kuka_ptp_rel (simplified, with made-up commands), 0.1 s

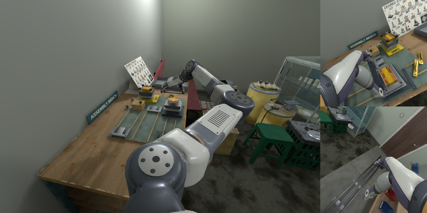R joints 96 15 -73 84 -121 94 -117, 625 1 275, 0 0 -100, 100 0 0, 96, tips 15 -12 123, 21 106 124, 4 106 125, -13 107 122, -28 104 102. L joints 89 33 81 66 -114 -65 69, 236 855 194, 5 30 -95, 92 -38 -7, 96, tips 16 21 119, 21 -112 121, 3 -98 124, -13 -113 118, -28 -110 98. Torso joints 671. Base. Head 83 31. Camera 61 89 556, 10 85 -52, 99 -12 0

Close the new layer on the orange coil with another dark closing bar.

L: PTP_REL {A1 -0.11, A2 4.48, A3 -1.01, A4 -8.71, A5 -0.17, A6 -2.07, A7 4.11}
L: GRIP(95.3)
